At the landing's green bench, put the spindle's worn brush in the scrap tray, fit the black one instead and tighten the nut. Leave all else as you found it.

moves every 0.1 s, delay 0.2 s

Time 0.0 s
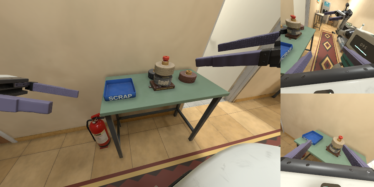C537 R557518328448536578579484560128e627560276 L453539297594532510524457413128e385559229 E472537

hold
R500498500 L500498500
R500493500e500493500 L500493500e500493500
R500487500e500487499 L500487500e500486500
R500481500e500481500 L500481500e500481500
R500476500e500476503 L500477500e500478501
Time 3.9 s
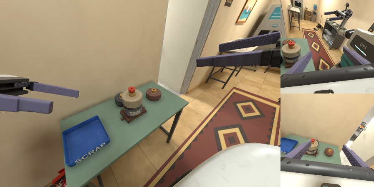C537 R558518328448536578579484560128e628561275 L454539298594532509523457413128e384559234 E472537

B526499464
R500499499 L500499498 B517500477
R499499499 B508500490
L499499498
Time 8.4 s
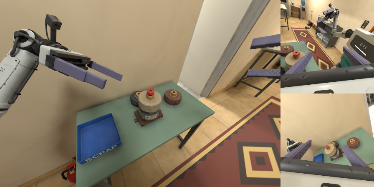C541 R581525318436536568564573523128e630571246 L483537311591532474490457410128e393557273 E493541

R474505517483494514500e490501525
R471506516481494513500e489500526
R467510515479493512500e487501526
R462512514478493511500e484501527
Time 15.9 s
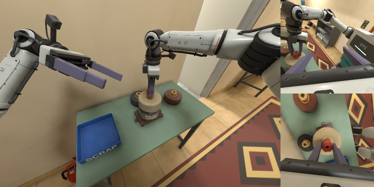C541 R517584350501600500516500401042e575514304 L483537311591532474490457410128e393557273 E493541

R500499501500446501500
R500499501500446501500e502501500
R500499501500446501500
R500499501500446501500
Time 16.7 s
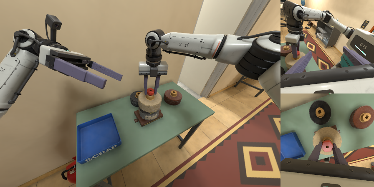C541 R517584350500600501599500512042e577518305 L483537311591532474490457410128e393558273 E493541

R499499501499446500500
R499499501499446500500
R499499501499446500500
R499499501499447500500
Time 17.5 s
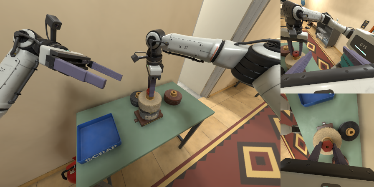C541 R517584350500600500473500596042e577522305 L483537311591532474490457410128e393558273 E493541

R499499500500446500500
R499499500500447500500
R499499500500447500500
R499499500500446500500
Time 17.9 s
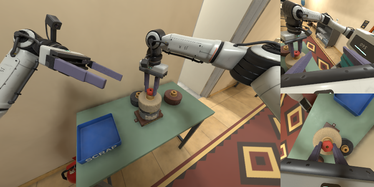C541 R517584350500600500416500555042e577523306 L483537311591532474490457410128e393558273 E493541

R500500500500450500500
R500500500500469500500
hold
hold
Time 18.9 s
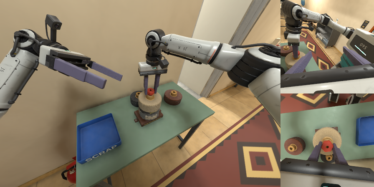C541 R517584350500600500402500480054e577525306 L483537311591532474490457410128e393558273 E493541

hold
R500500500500513500500e499496500
R500500500500536500500
R500500500500552500500
R500500500500556500500
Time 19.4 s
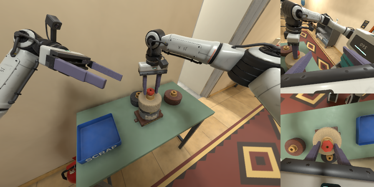C541 R517584351500600500400500495054e577523306 L483537311591532474490457410128e393558273 E493541

R500500500500557500500
R500500500500557500500
R500500500500557500500
R500500500500558500500e500494499
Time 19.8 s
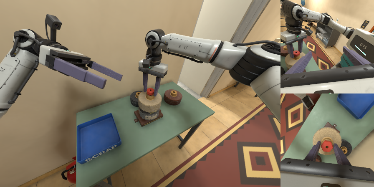C541 R516584350500600500423500564054e577523306 L483537311591532474490457410128e393557273 E493541

R500499500500558500500
R500499500500557500500
R500500500500557500500
R500500500500557500500
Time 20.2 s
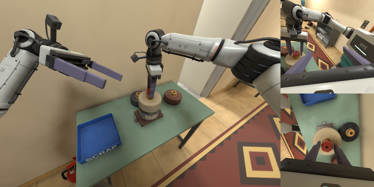C541 R517584351500600500512500599054e577521305 L483537311591532474490457410128e393558273 E493541

R500500500500557500500
R500500500500557500500
R500500500500557500500e499494499
R500500500500557500500
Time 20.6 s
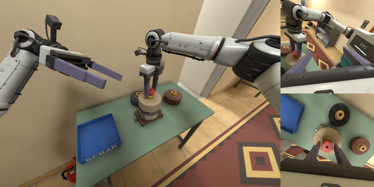C541 R517584351500600500583500555054e576519305 L483537311591532474490457410128e393558273 E493541

R500500500500557500500
R500500500500557500500
R500500500500557500500
R500500500500557500500
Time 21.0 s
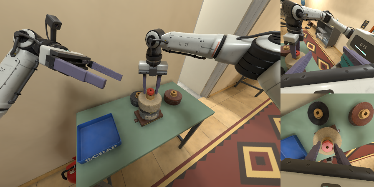C541 R517584351500600500596500472054e576517305 L483537311591532474490457410128e393557273 E493541

R500500500500557500500e497492499
R499500500500557500500
R500500500500557499500
R500500500500557500500
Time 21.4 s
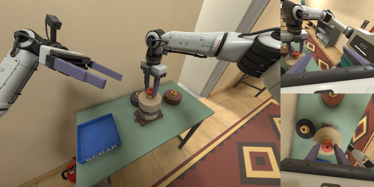C541 R517584351500600500540500408054e576514304 L483537311591532474490457410128e393558273 E493541

R500500500500544500460
R501500499499521500460
R500500500500506500460
hold
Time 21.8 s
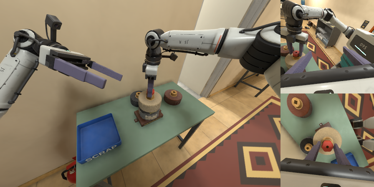C541 R516584350500600500470500405054e575513304 L483537311591532474490457410128e393558273 E493541

R500500501500500500460
R500500501500499500490
R500500500500486500490
R500500500500464500490
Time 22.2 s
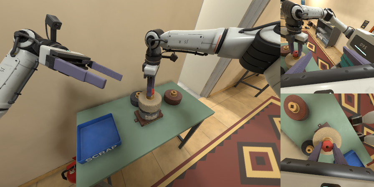C541 R516584350500600500468500405042e575513304 L483537311591532474490457410128e393558273 E493541

R500500501500448500500
R500500501500443500500
R500500501500443500500
R500500501500443500500
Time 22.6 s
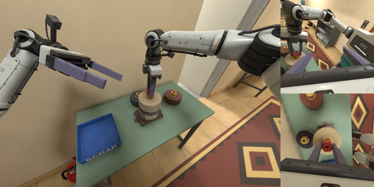C541 R516584350500600500526500403042e575514304 L483537311591532474490457410128e393558273 E493541

R500500501500443500500
R500500501500443500500e501502500
R500500501500443500500
R500500501500443500500
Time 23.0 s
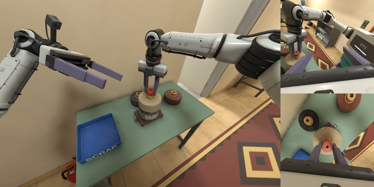C541 R517584350500600500590500457042e576517305 L483537311591532474490457410128e393558273 E493541

R500500501500443500500
R499500501500442500500
R499500501500442500500
R499500501500443500500
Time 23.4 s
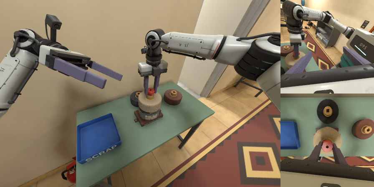C541 R517584350500600500586500552042e577519305 L483537311591532474490457410128e393557273 E493541

R499500501500443500500
R499500501499443500500
R499500501499443500500
R499500501500442500500e498501501
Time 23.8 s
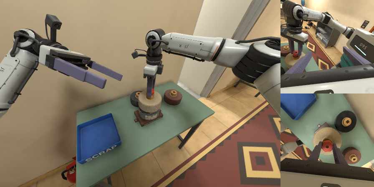C541 R517584350500600500516500599042e577521305 L483537311591532474490457410128e393557273 E493541

R499500500500442500500
R499500500500443500500
R499500500500443500500
R499500500500443500500
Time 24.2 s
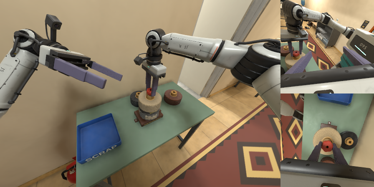C541 R517584350500600500434500576042e577522305 L483537311591532474490457410128e393557273 E493541

R499500500500443500500
R499500500500442500500
R500500500500455500500
R500500500500479500500
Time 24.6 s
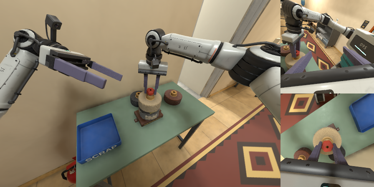C541 R517584350500600500400500498042e577524306 L483537311591532474490457410128e393557273 E493541

hold
hold
R500500500500500500512
hold
hold
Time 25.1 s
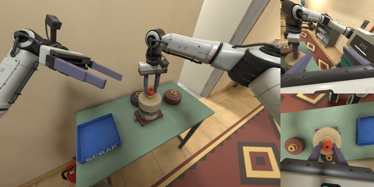C541 R517584350500600500402500480042e577524306 L483537311591532474490457410128e393557273 E493541

hold
R500500500500504500500
R500500500500524500500
R500500500500546500500e500493499
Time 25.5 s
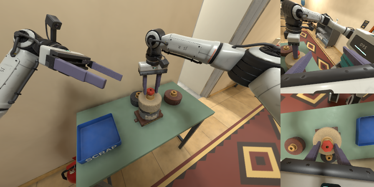C541 R517584350500600500402500482054e577524306 L483537311591532474490457410128e393557273 E493541

R500500500500555500500
R500500500500557500500
R500500500500557500500
R500500500500557500500
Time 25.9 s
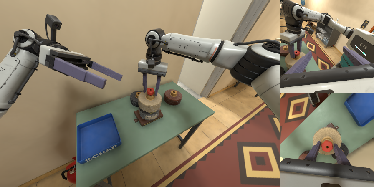C541 R517584351500600500411500546054e577522306 L483537311591532474490457410128e393557273 E493541

R500500500500557500500
R500500500500558500500
R500500500500558500500
R500500500500557500500
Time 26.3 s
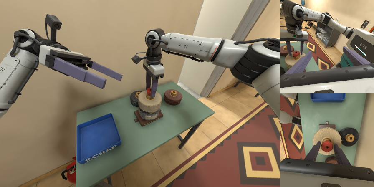C541 R517584351500600500490500599054e576521305 L483537311591532474490457410128e393557273 E493541

R500500500500557500500
R500500500500557500500
R500500500500557500500e499493499
R500500500500557500500
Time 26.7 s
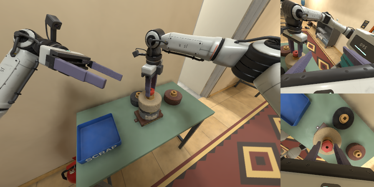C541 R517584350500600500569500572054e576520305 L483537311591532474490457410128e393557273 E493541

R500499500500557500500
R500499500501557500500
R500500500500557500500
R500501500500557500500
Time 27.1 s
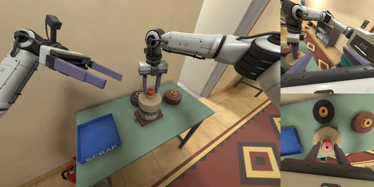C541 R517584351500600500600500493054e576518305 L483537311591532474490457410128e393558273 E493541

R500500500500557500500
R500500500500557500500
R500500500500557500500
R499500500500557500500e497491498
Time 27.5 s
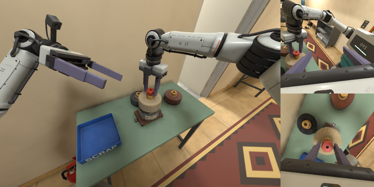C541 R517584351500600500559500419054e576516304 L483537311591532474490457410128e393558273 E493541

R500500500500557500500
R500499500500554500460
R500500500499533500460
R500500500500511500460
